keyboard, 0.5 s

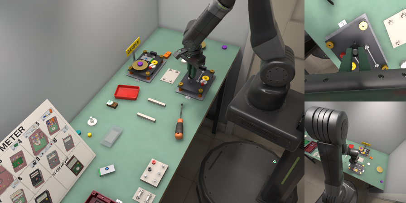R 140 843 951, 0 100 0, -60 0 80, 12. Base. Camera 947, -4 73 68, 100 5 0

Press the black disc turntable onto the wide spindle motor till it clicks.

> f24 s1 x12
